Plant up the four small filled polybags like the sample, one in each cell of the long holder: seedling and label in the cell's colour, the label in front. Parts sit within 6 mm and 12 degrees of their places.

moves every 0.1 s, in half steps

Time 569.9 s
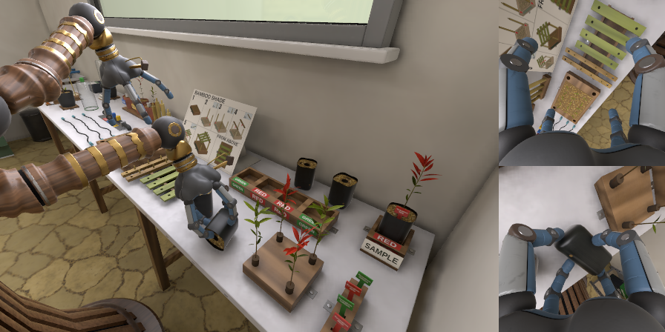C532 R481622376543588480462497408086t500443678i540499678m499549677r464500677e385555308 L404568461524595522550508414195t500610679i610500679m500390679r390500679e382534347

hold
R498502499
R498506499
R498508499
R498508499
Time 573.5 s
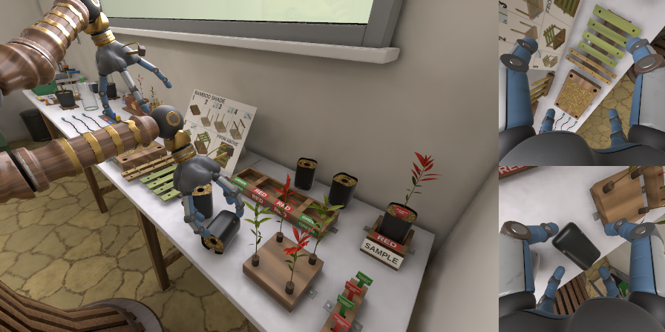C532 R481613376543588480462498408120t500430679i569499679m500569679r431500679e385547309 L404556461524594522550508414195t500610679i610500679m500390679r390500679e383525347

R498456499e504460501 L498456499e502460504
R498460499e504460501 L497458500e500460503
R498462499e504460501 L497462500e500460500
R497474498e503462502 L498474499e497462498
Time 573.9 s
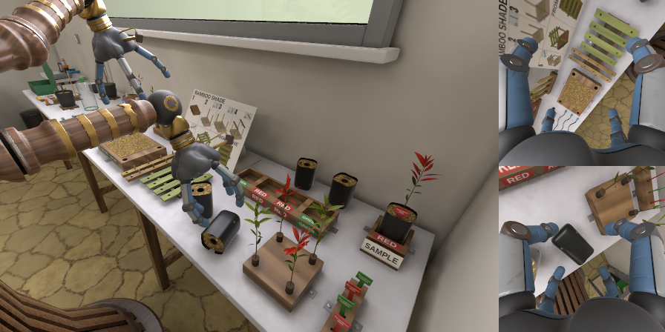C532 R481605376543588480462497408120t500430679i569499679m500569679r431500679e385538308 L404548462524595522550508414195t500610679i610500679m500390679r390500679e383516348

hold
hold
hold
R499496502
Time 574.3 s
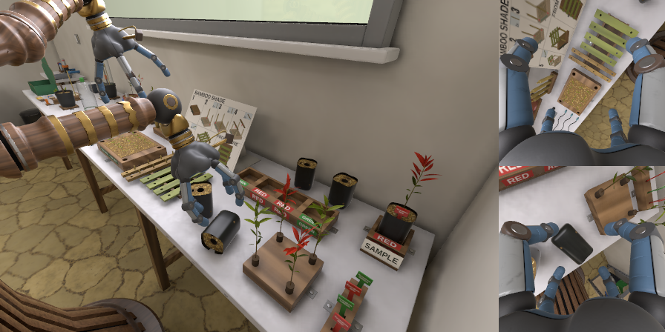C532 R481605376543588480462497408120t500430679i569499679m500569679r431500679e385535309 L404548461524595522550508414195t500610679i610500679m500390679r390500679e382514347

hold
hold
R497498498e512502494
Re520504487
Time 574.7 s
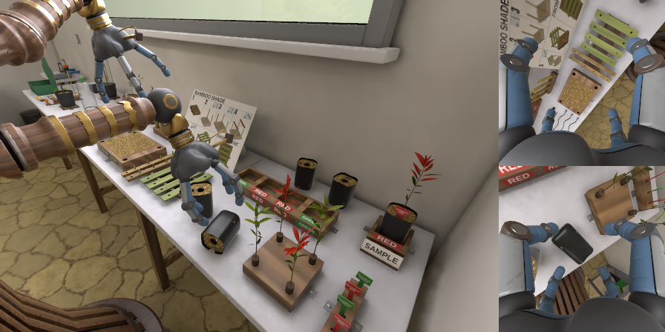C532 R480605376543588480462497408120t500430679i569499679m500569679r431500679e386535308 L404548461524595522550508414195t500610679i610500679m500390679r390500679e382514347

Re522506487
Re523506490
Re522504491
Re520504490
